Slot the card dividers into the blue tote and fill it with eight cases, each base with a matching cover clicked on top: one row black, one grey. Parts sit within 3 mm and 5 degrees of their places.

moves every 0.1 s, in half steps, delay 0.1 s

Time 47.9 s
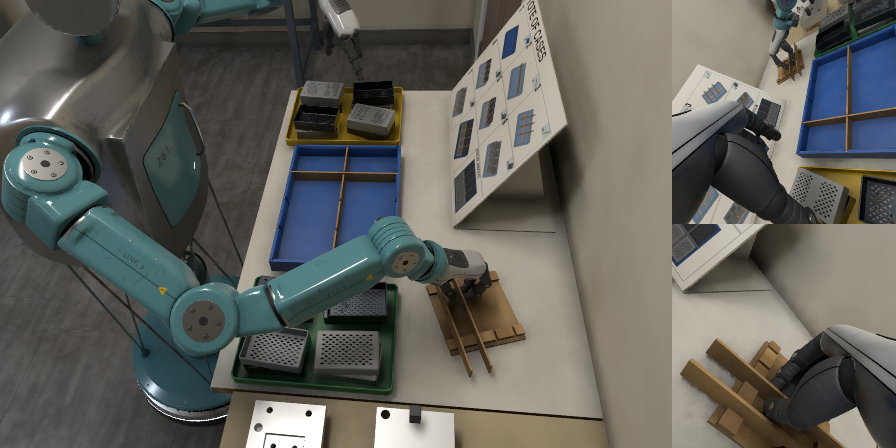C549 R535699378507600501598492519006t516536624i521556626m504557625e440661348 L490658494500600500445500583072t515512623i516395624m506456574e442650561

Ri500494500m500495500
Rt500505500i500497499m500495500
R500498500t500504498i500495498m500499499
R500496500t500508497i500495498
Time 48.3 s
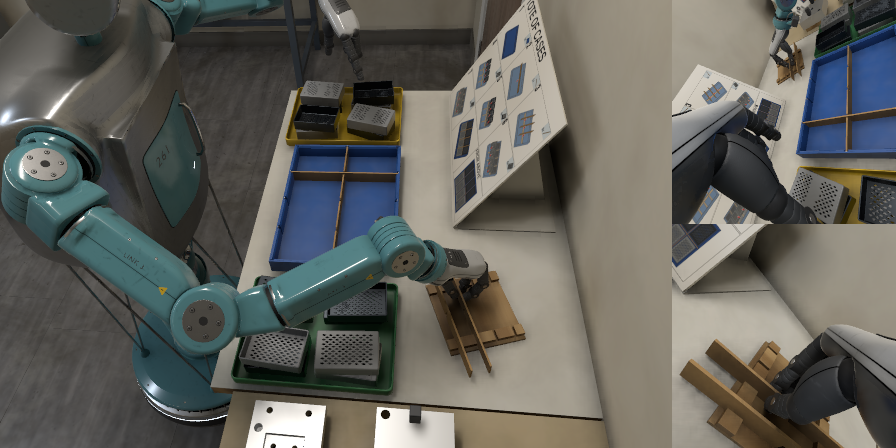C549 R535699378508600501598492519000t515538625i521552626m504553626e441661348 L490658494500600500445500583072t515512623i516395624m506456574e442650561

R500488500t501510496i500496498m500500498
R500476500m500499499
R500456500t501509497i500498499e506478488
R495442504500498500500
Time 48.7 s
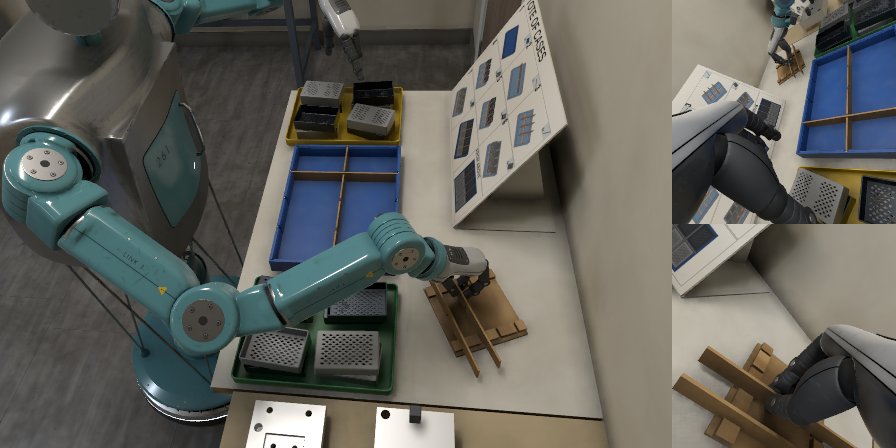C549 R535695378508600502598492519000t515537625i521550625m504554625e441658347 L490658494500600500445500583072t515512623i516395624m506456574e442651561

R481442514500492500500
R461450528500484500500
R438470544500474500500
R420488557500464500500
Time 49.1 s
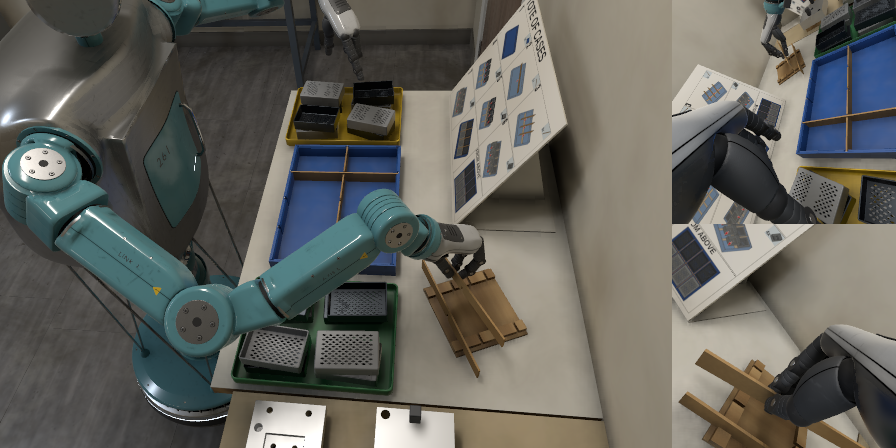C549 R530683382508600502596492527000t515537625i521550625m504554625e439657343 L490658494500600500445500583072t515512623i516395624m506456574e442651561

R415498563500460500500
R416500565500460500500
R425500564498460501500
R436500561498460501500
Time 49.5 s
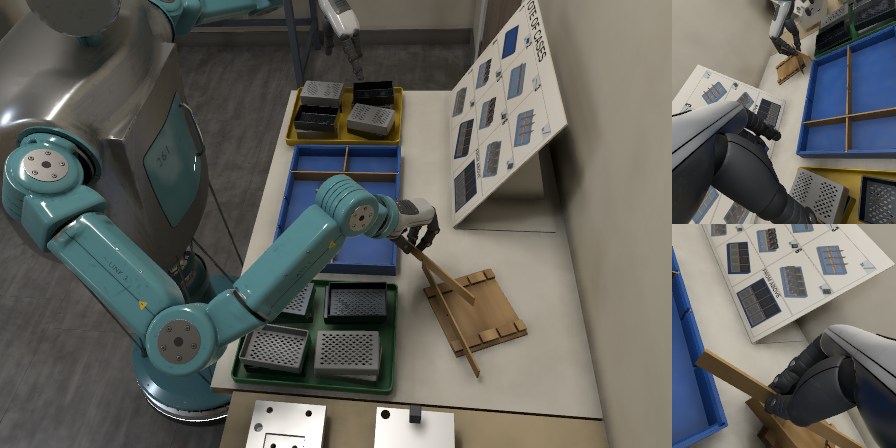C549 R512682395508600503584491553000t515537625i521550625m504554625e434660338 L490658494500600500445500583072t515512623i516395624m506456574e442651561

R444500562500462500500
R448500562500462500500
R450500561500460500500
R450498561498460501500t502509497
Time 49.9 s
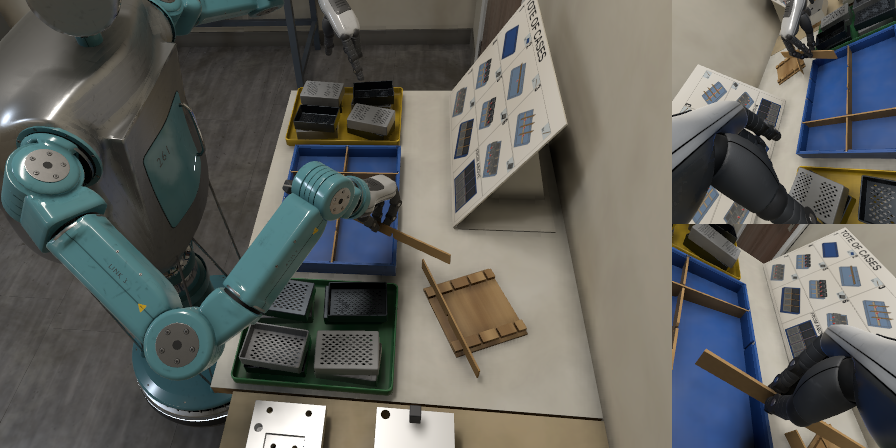C549 R500682408508600505565491575000t515537625i521550625m504554625e434661340 L490658494500600500445500583072t515512623i516395624m506456574e442651561

R450498561498462501500
R453498561500462500500
R452500559500462500500
R452502559500462500500
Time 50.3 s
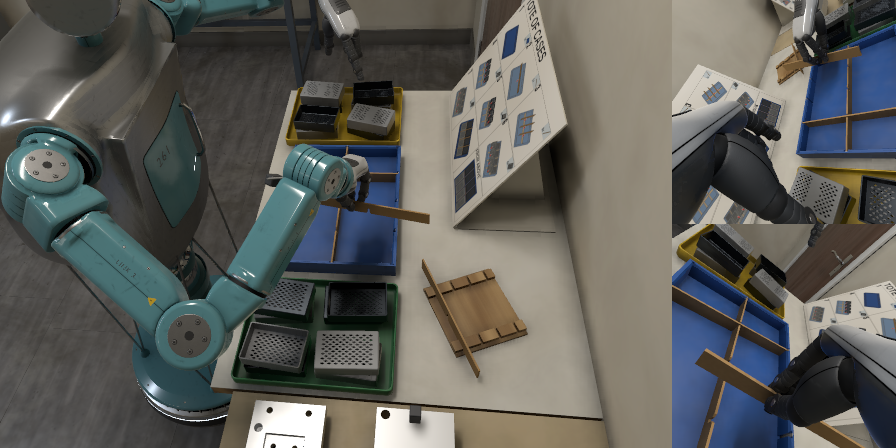C549 R489682422507600506541492591000t515537624i521550625m504554625e437662345 L490658494500600500445500583072t515512623i516395624m506456574e442651561

R453510558499464498500
R457522553499466498500
R468526541500474500500
R479522525501484502500
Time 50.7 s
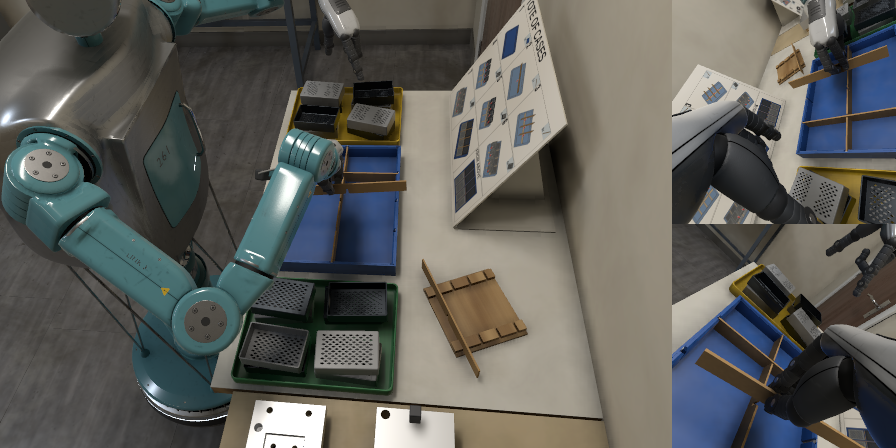C549 R479685433506600506516493598000t515537624i521550625m504554625e440665350 L490658494500600500445500583072t515512623i516395624m506456574e442651561

R491512511500492500500
Rt503510497
hold
R500500500
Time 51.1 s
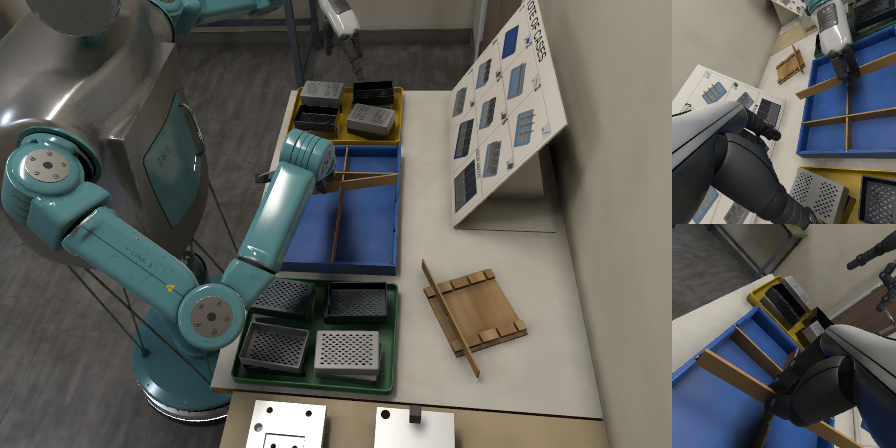C549 R477687436506600507511493599000t515537624i521550625m504554625e440665351 L490658494500600500445500583072t515512623i516395624m506456574e442651561

Rt502510497
Ri500499500m500498499
Rt501510497
hold
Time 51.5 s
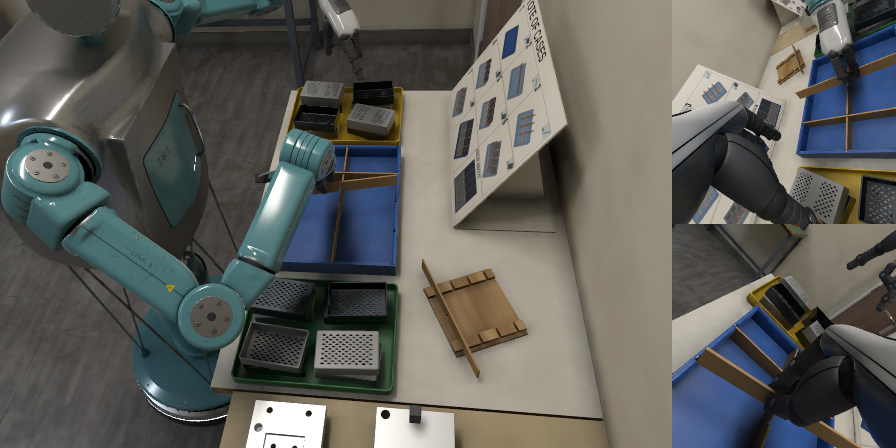C549 R477687436506600507511493599000t516538624i522551626m504554625e440665351 L490658494500600500445500583072t515512623i516395624m506456574e442651561

Rt500509497i499497499
Rt500508497i499496498
hold
hold
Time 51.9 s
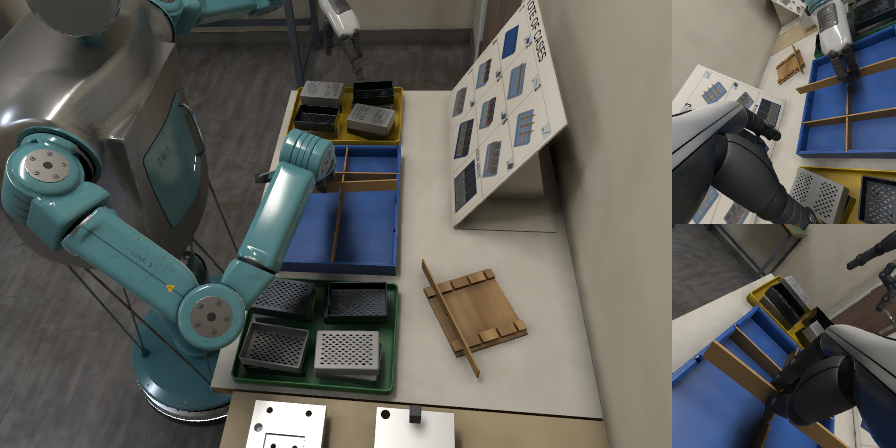C549 R477687436506600507511493599000t515539624i521552626m504554625e440665351 L490658494500600500445500583072t515512623i516395624m506456574e442651561

hold
hold
R500508500503502498500e494500492
R500514500506504495500
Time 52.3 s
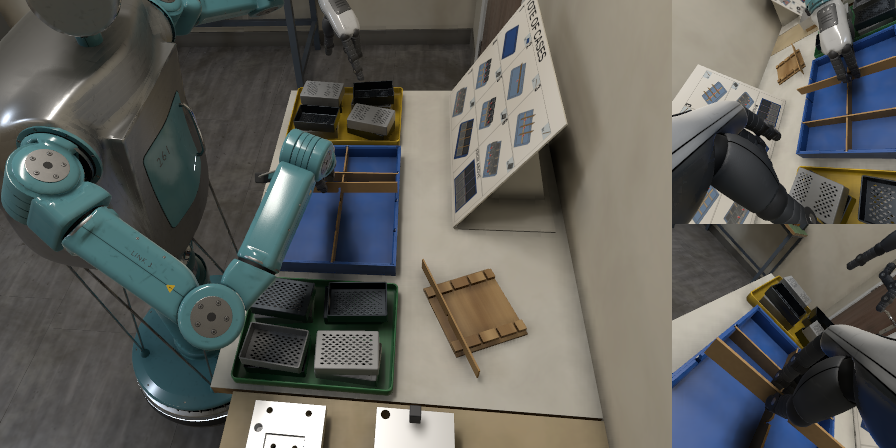C549 R477688436506600508511492599000t515539624i521553626m504554625e439665351 L490658494500600500445500583072t515512623i516395624m506456574e442651561

R499518498506504495500
R499522498505502496500
R500522500503502498500
R498518501
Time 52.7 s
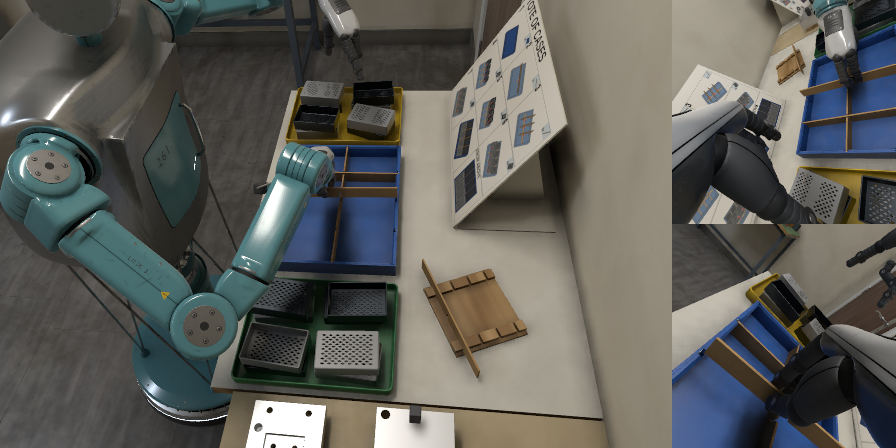C549 R477692436509599511513488598000t515539624i521553626m504554625e436668349 L490658494500600500445500583072t515512623i516395624m506456574e442651561

R496510501
R496504501
R497504500500500503500
R498506501501500504500
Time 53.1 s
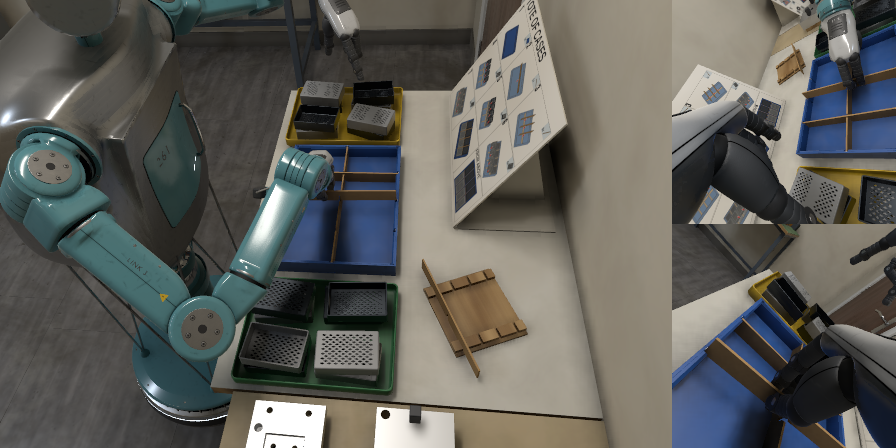C549 R476694436508599511514488598000t515539624i521553626m504554625e435669349 L490658494500600500445500583072t515512623i516395624m506456574e442651561

R500508500502500506500
R502512499500500507500
R503516500
R503520500
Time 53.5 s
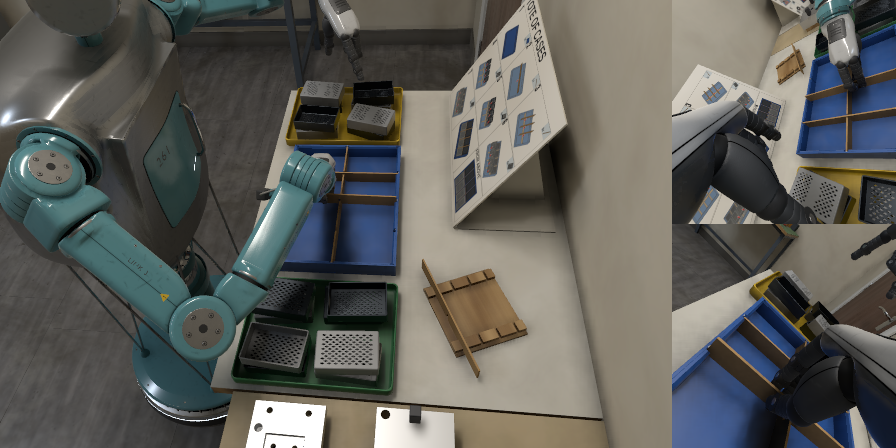C549 R477696436504599511514488598000t515539624i521553626m504554625e435670349 L490658494500600500445500583072t515512623i516395624m506456574e442651561

R503518500
R502514499
R500508500
hold
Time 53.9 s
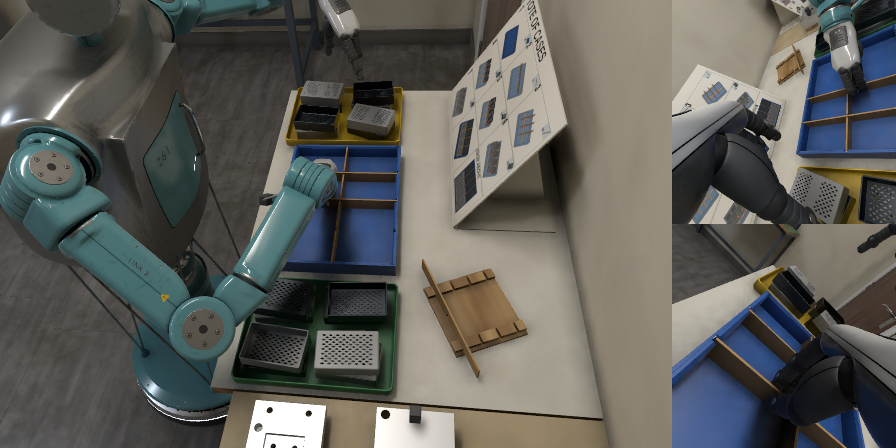C549 R477699436504599511514488598000t515539624i521553626m504554625e434671350 L490658494500600500445500583072t515512623i516395624m506456574e442651561

hold
Rt501506498i500497499m500498499
R501502502t500502500i500499500m500499500
Rt500499500i500501500m500501500
R500502500t500499500i500501500m500502500
Rt500498500i500502500m500503500
R500500500t500498500i500503500m500503500
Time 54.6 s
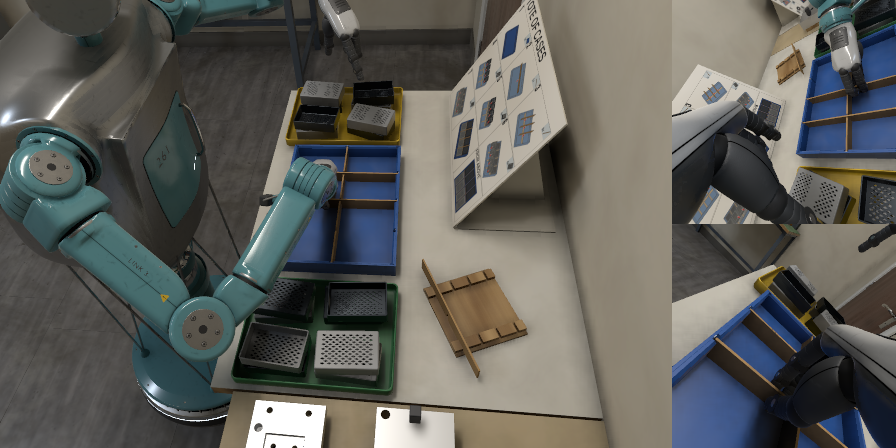C549 R477699436504599511514488598003t515537624i521554626m504556625e434671350 L490658494500600500445500583072t515512623i516395624m506456574e442651561

R500488500t500494500i500507500m500506500
R502474499i500508499
R503454498501502502500
R507440493501504502500
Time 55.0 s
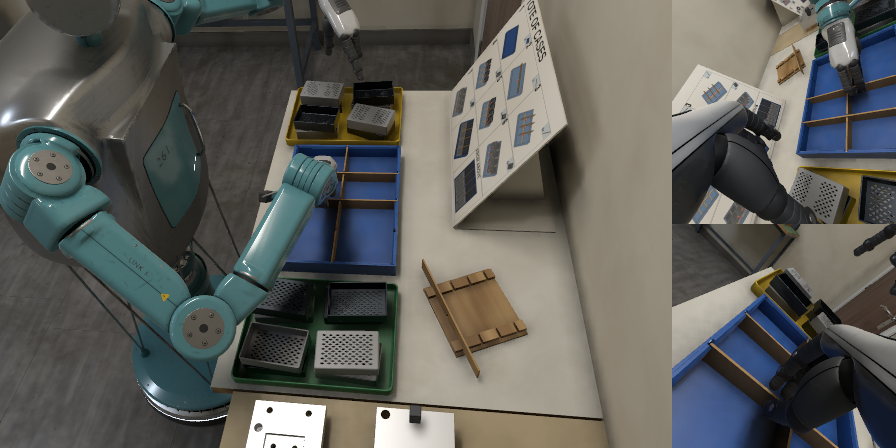C549 R477694436504599512515488598015t515532624i521561625m504561625e436669349 L490658494500600500445500583072t515512623i516395624m506456574e442651561

R520438476500514500500i500501500m500501500
R532448459498524501500
R543466447500530503500
R551482441500534503500
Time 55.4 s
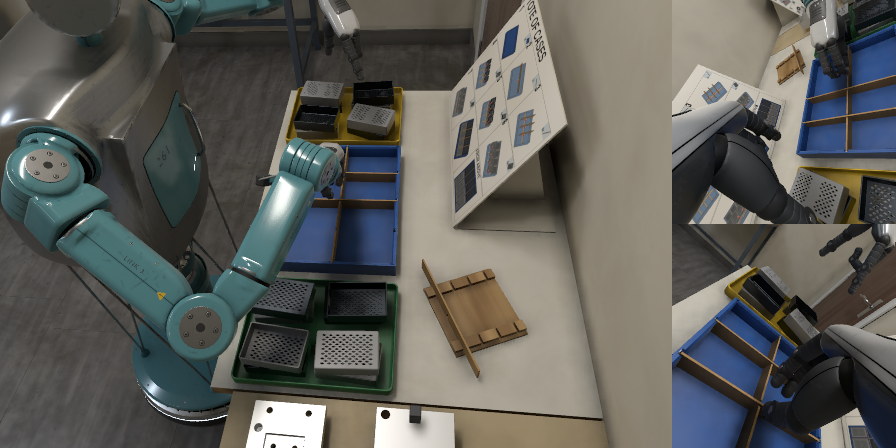C549 R484683428505599511530488595016t515531624i521562625m504562625e437664346 L490658494500600500445500583072t515512623i516395624m506456574e442651561

R553494437498538501500
R553500437498538501500
R552502435500538500500
R553502437500538500500
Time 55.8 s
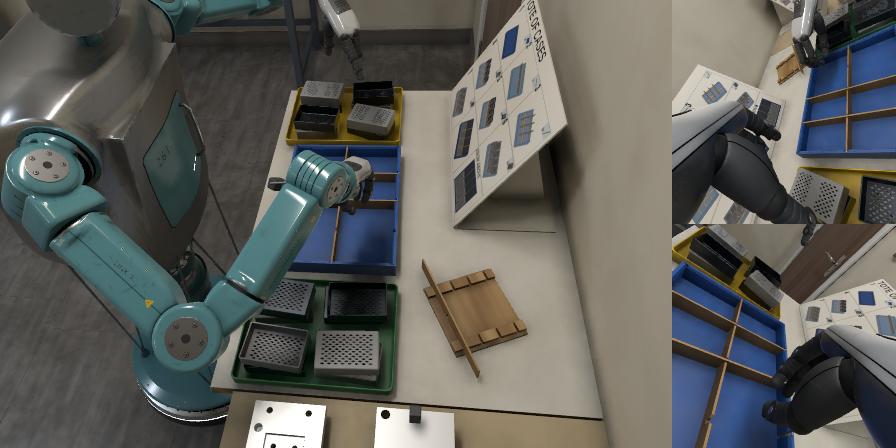C549 R495682414507599509555489583016t515531624i521562625m504562625e434662340 L490658494500600500445500583072t515512623i516395624m506456574e442651561

R553500437498538501500
R553500437498538501500
R553500437498538501500
R553500437498538501500
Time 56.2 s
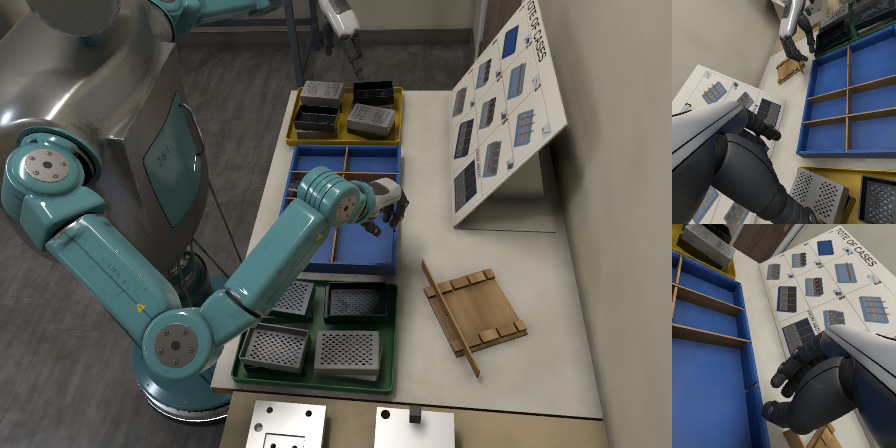C549 R507682401507600506576490564016t515531624i521562625m504562625e433660338 L490658494500600500445500583072t515512623i516395624m506456574e442651561

R553500437500538500500
R553502437500538500500
R553506437498538501500
R552510438498536501500
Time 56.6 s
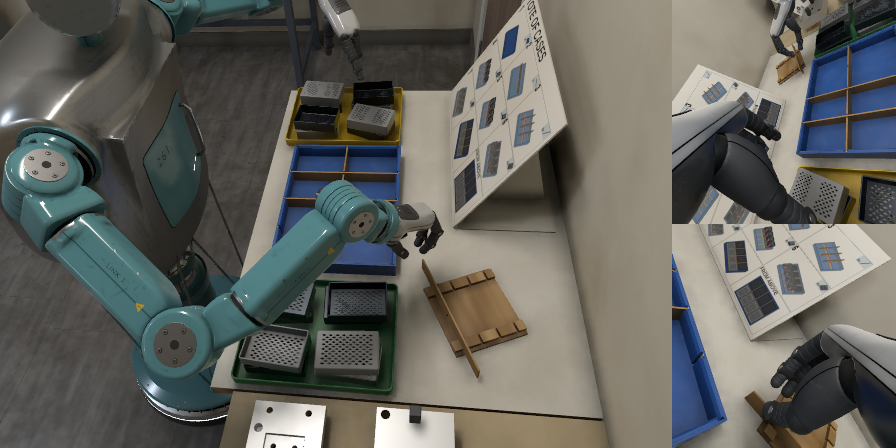C549 R519683387507600504591492540016t515531624i521562625m504562625e435659339 L490658494500600500445500583072t515512623i516395624m506456574e442651561

R546522445498532501500
R541532454498528501500
R527532469499520498500
R514526485499510498500
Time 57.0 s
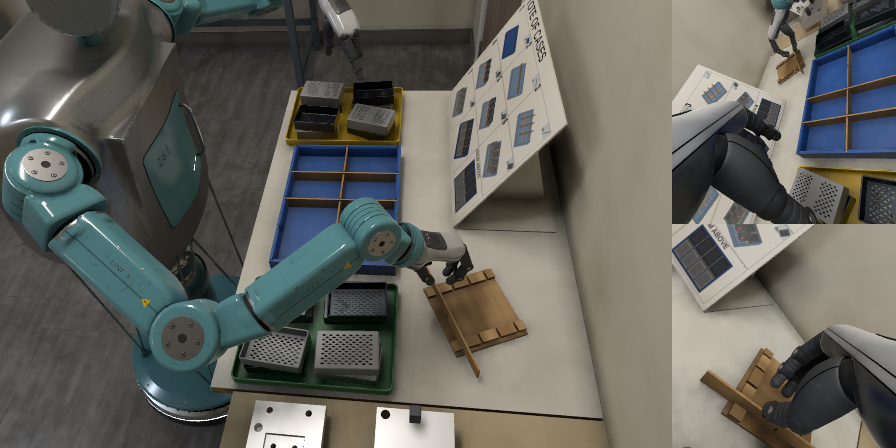C549 R527689377507600502598493520016t515531624i521562625m504562625e436659341 L490658494500600500445500583072t515512623i516395624m506456574e442651561

R504516495
hold
hold
hold
R499504498500496500500
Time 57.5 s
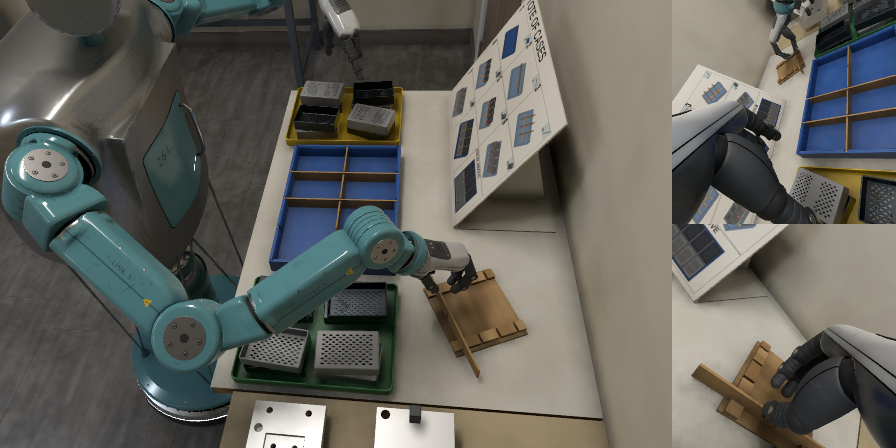C549 R528691376507600502598492519016t515531624i521562625m504562625e436660341 L490658494500600500445500583072t515512623i516395624m506456574e442651561

R498508497500492500500
R498516494500490500500
R498524494502488499500
R499528498
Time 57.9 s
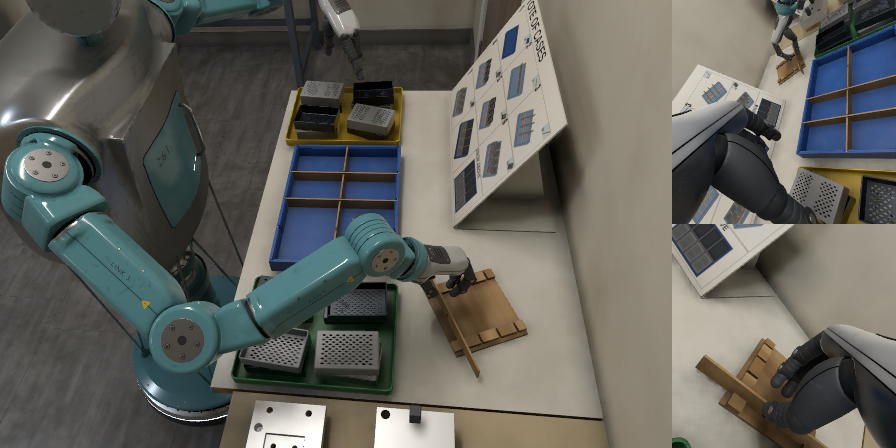C549 R527694375507600502596492526016t515531624i521562625m504562625e435661340 L490658494500600500445500583072t515512623i516395624m506456574e442651561

R500526500500496500500
R500520500
R500512500
R500506500
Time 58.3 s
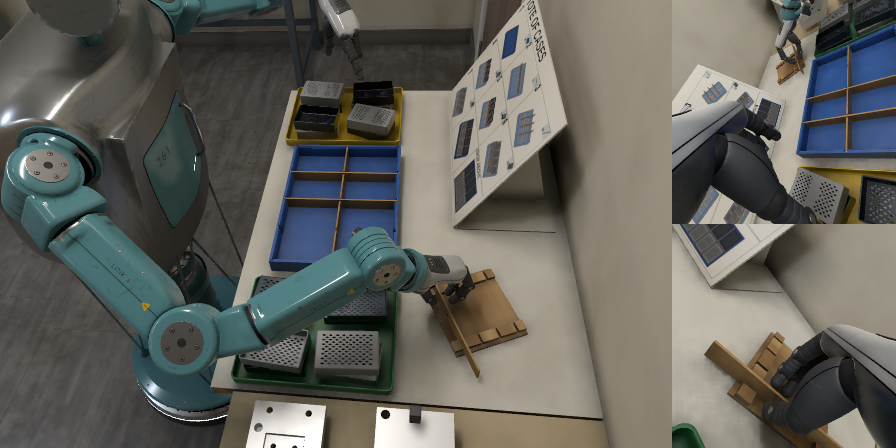C549 R527698375507600503596492528016t515531624i521562625m504562625e434662341 L490658494500600500445500583072t515512623i516395624m506456574e442651561

hold
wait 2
Rt500504500i500496500m500496500
hold
Rt500504500i500496500m500496500
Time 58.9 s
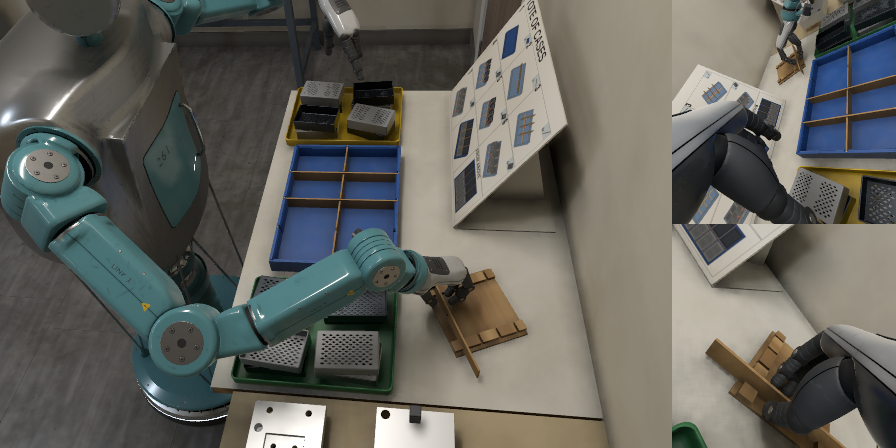C549 R527699375507600503596492528013t515533624i521561625m504560625e434663341 L490658494500600500445500583072t515512623i516395624m506456574e442651561

Rt500504500i500495500m500496500
Rt500504500m500496500
Ri500495500m500496500
Rt500504500i500495500m500495500
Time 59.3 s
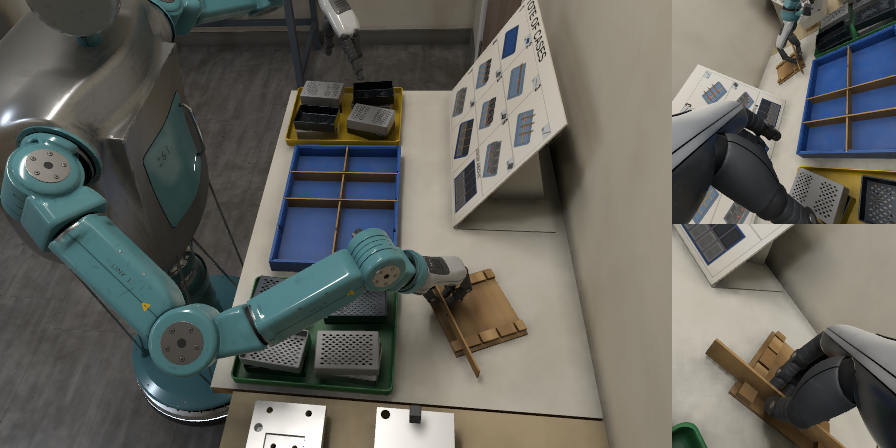C549 R527699375507600503596492528003t515538624i521556625m504556625e434663341 L490658494500600500445500583072t515512623i516395624m506456574e442651561

Rt500504500i500495500m500495500
Rt500503499i499499499m500500499
Rt501507497i499497498m500500499
Rt501508497
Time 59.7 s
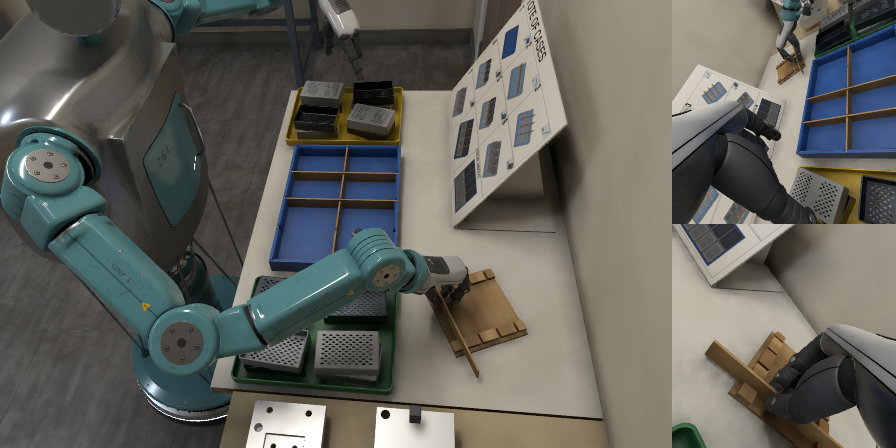C549 R527698375507600503596492528000t515538625i521553626m504554625e434663341 L490658494500600500445500583072t515512623i516395624m506456574e442651561

R500500500t501508497i500495498m500497499
R500494500i500494498
R500486500
R500474500
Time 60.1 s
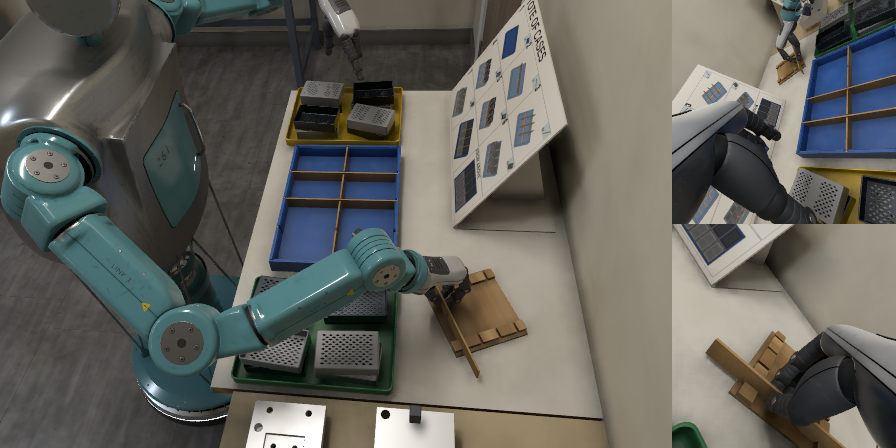C549 R527698375507600503596492528000t515540624i521553625m504554625e434662341 L490658494500600500445500583072t515512623i516395624m506456574e442651561

R500458500
R495446504500498500500
R487440509499492498500e504472485
R472452520499484498500
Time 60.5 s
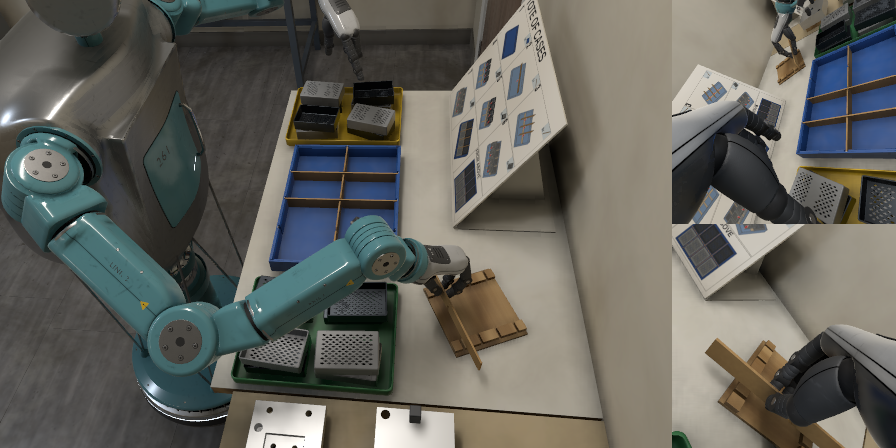C549 R527688376508600503595492529000t515539624i521553625m504554625e435658339 L490658494500600500445500583072t515512623i516395624m506456574e442651561

R455470530500474500500
R443488541500468500500
R438496544498464501500
R437498546498462501500
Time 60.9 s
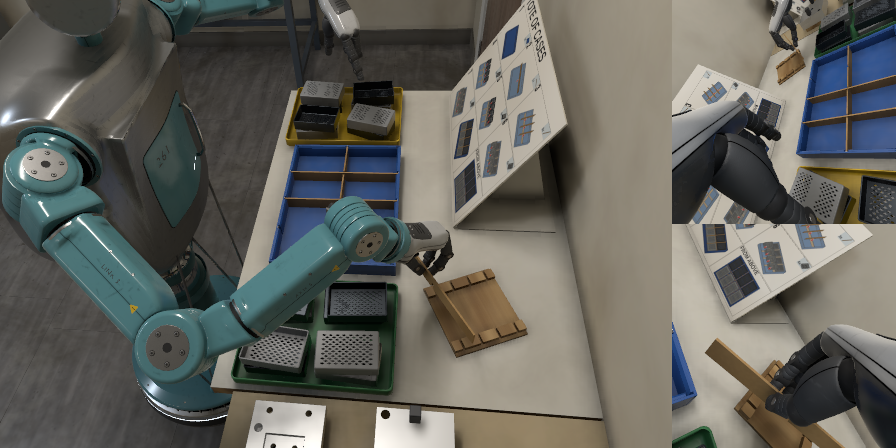C549 R516683383508600503588491547000t515539624i521553625m504554625e432658335 L490658494500600500445500583072t515512623i516395624m506456574e442651561

R439498546500462500500
R442498546500464500500
R444500545500462500500
R447500546500462500500
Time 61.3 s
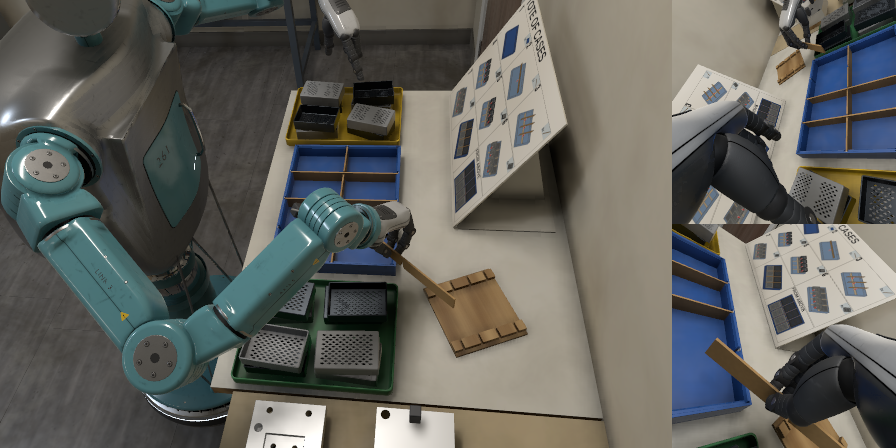C549 R503682393508600504571492570000t515539624i521553625m504554625e429659333 L490658494500600500445500583072t515512623i516395624m506456574e442651561

R448498545500464500500
R448498545498464501500
R448498545497462500500
R448500545499462498500
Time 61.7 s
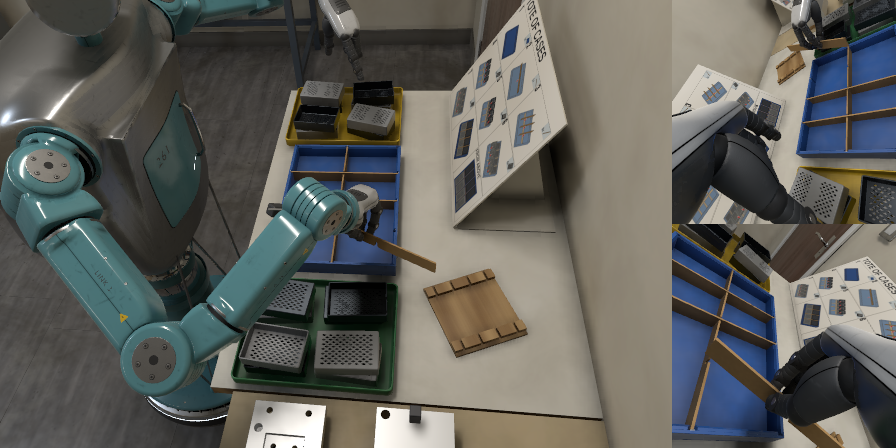C549 R492682402507600505550492586000t515539624i521553625m504554625e429660333 L490658494500600500445500583072t515512623i516395624m506456574e442651561

R447500546500464500500
R447506543500464500500
R450516541498464501500
R460524536498470501500
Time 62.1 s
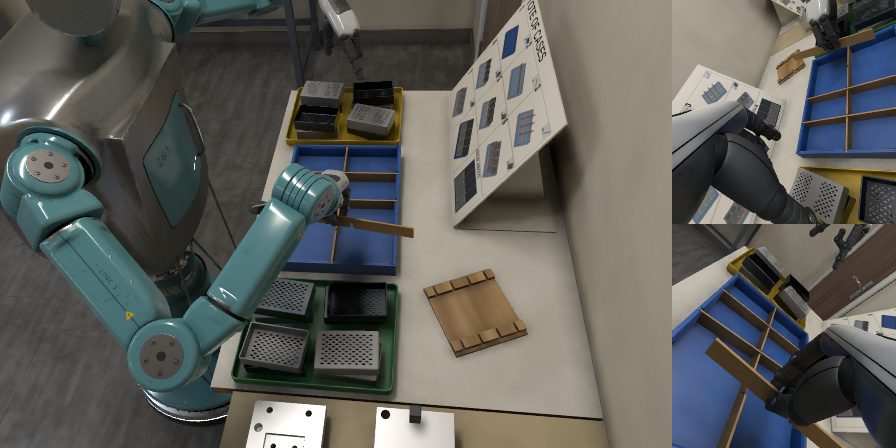C549 R480683412506600506524492597000t515539624i521553625m504554625e430662336 L490658494500600500445500583072t515512623i516395624m506456574e442651561

R471526525500480500500
R483518514500490500500
R492508506501496502500
hold
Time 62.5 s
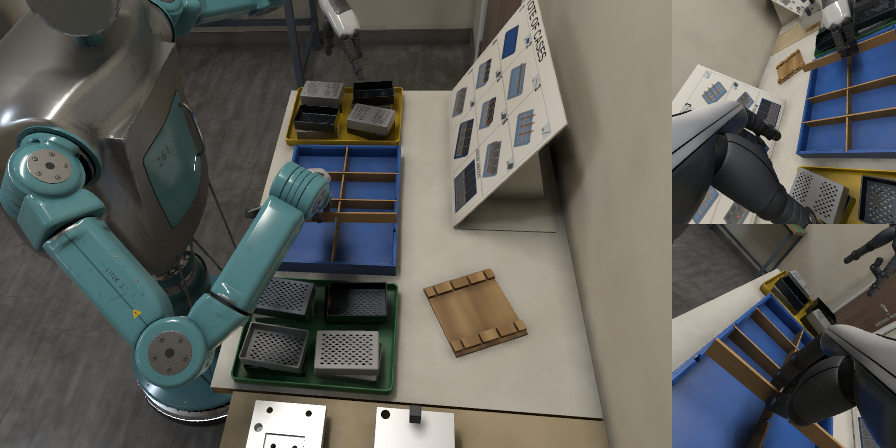C549 R475687417505600506511493599000t515539624i521553625m504554625e430664337 L490658494500600500445500583072t515512623i516395624m506456574e442651561

R502500499500500500500
hold
R503500500 L503500500
R507500500t500507498m501496498 L507500500 B497500500
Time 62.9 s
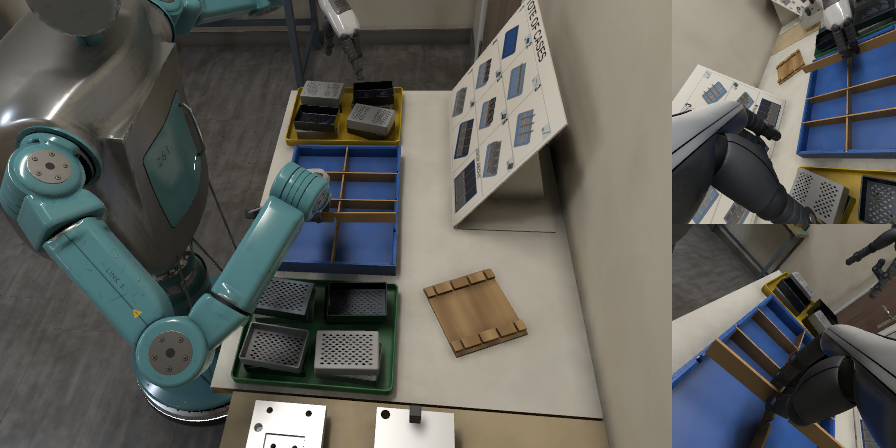C549 R475687417505600507511493599000t515539624i521553625m504554625e430664337 L490658494500600500445500583072t515512623i516395624m506456574e442651561

R513500498 L513500498 B494500500
R516500498 L515498497 B491500500
R522500496 L520498498 B489500500
R525500497 L525500497 B488500500
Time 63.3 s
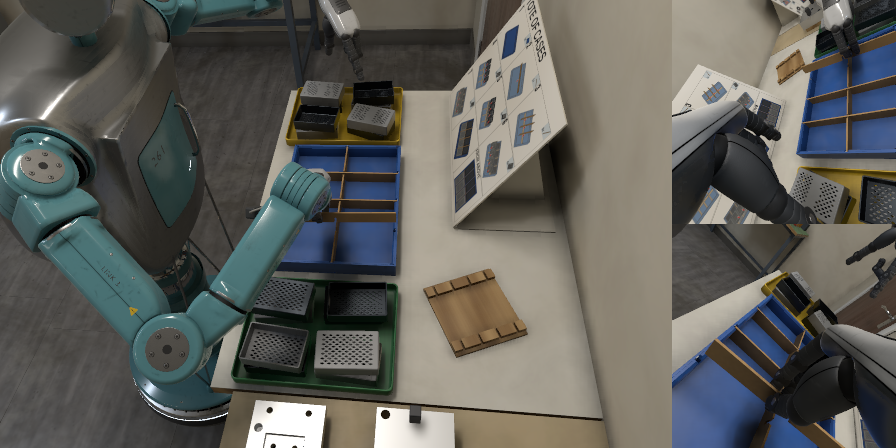C549 R475687416505600507511493599000t515539624i521553625m505553625e428663339 L490658494500600500445500583072t515512623i516395624m506456574e440651559

R528500497 L528500497 B487500500
R528500497 L529500496 B486500500
R526500496 L528500497 B486500500
R525498497 L524500495 B488500500
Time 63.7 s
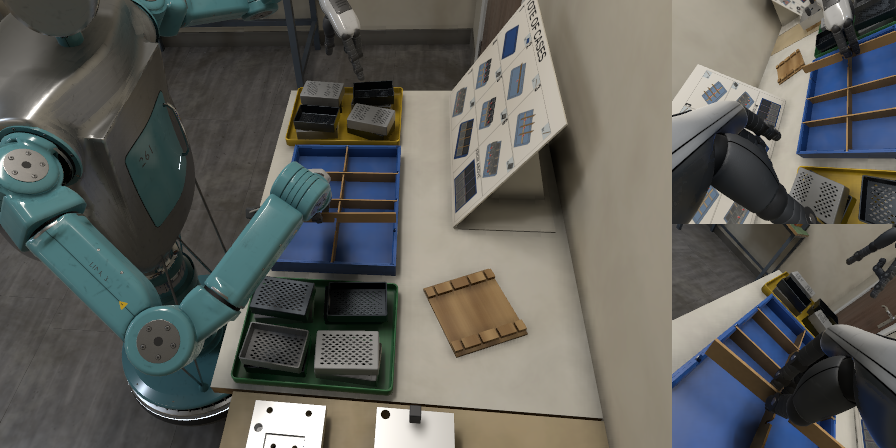C549 R475687416505600507511493599000t515539624i521553625m505553625e424663342 L490658494500600500445500583072t515512623i516395624m506456574e438651557

R522498496 L520502498 B490500500
R518500497 L518500497 B492500500
R512502499 L512500499 B495500500
B498500500
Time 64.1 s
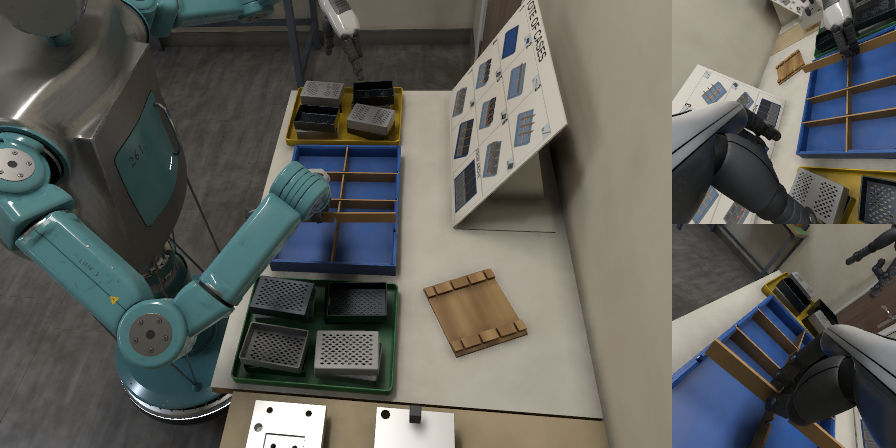C549 R475687416505600507511493599000t515539624i521553625m505553625e423662344 L490658494500600500445500583072t515512623i516395624m506456574e436651555

hold
hold
hold
Rt501508498i499496499m500497499
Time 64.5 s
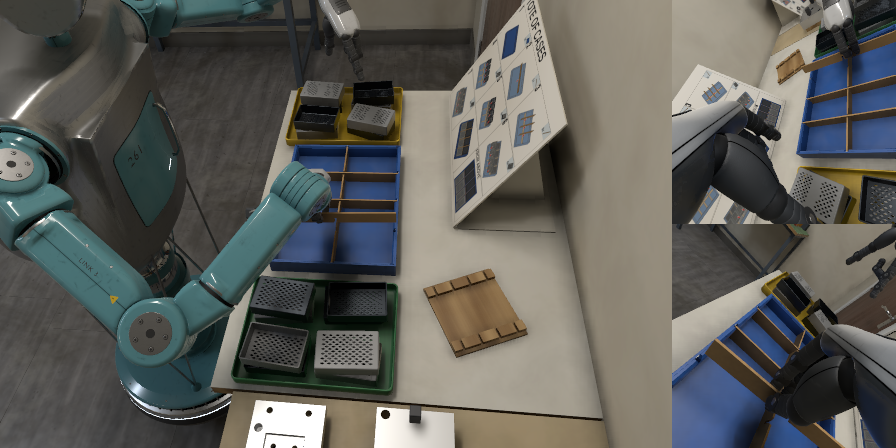C549 R475687417505600507511493599000t515539624i521553625m505553625e423662344 L490658494500600500445500583072t515512623i516395624m506456574e436651555

hold
hold
Rt501507498i500495498
hold
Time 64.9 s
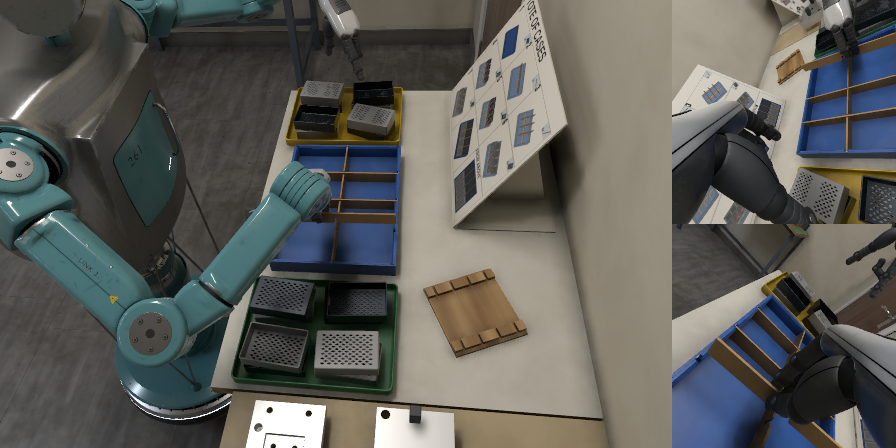C549 R475687417505600507511493599000t515539624i521553626m505553625e423662344 L490658494500600500445500583072t515512623i516395624m506456574e436651555

hold
hold
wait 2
R500506500499498498500 L503504500500506500500t500495501i500505501
R498514501 L506510498500512500500t500489501i500511501
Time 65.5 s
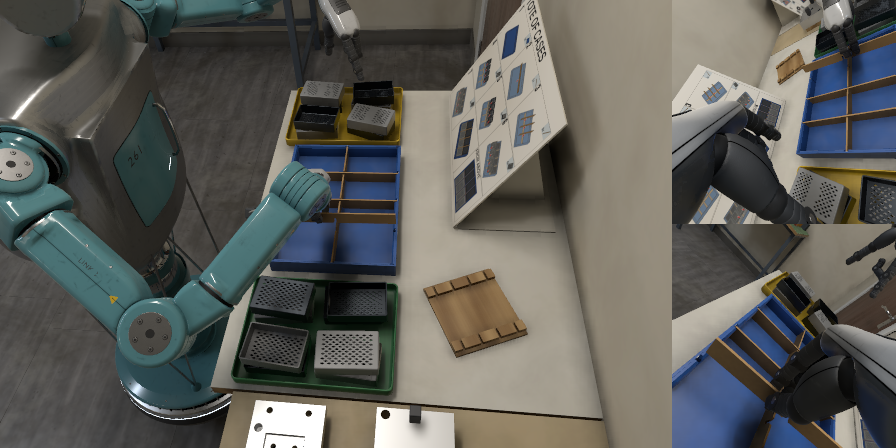C549 R475687417505600506511493599000t516539624i521553625m505553625e422662344 L490658494500600500445500584072t515512623i516395624m506456574e436651555

R500518503499498498500 L509520499500520500500t500488501i500512501
R500520500 L513526498500528500500t500489500i500506500
R500518500 L514528499500534500500t499495500i499505500
R497516500 L514528499500534500500t500497500i500505500
